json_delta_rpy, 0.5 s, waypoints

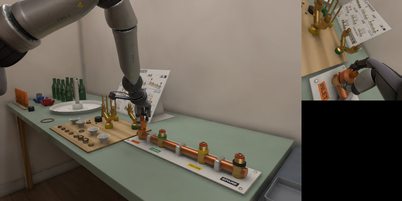R 470 -296 67, 1 1 -100, 99 14 1, 30, tips 13 18 104, 20 60 105, 5 60 105, -8 35 47. Base. Camera -184 -717 318, 85 49 -20, 50 -87 -1

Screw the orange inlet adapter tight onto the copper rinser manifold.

{"arm": {"position": {"x": -3.8, "y": 4.0, "z": -4.3}, "rotation": {"roll": -0.3, "pitch": 0.1, "yaw": -66.6}, "grip": 0.18, "thumb": {"thumb_x": 1.6, "thumb_y": 27.6, "thumb_z": -9.6}, "index": {"index_x": -1.7, "index_y": -14.4, "index_z": -3.6}, "middle": {"middle_x": -0.3, "middle_y": -14.4, "middle_z": -5.0}, "ring": {"ring_x": 0.0, "ring_y": 0.5, "ring_z": 0.0}}}
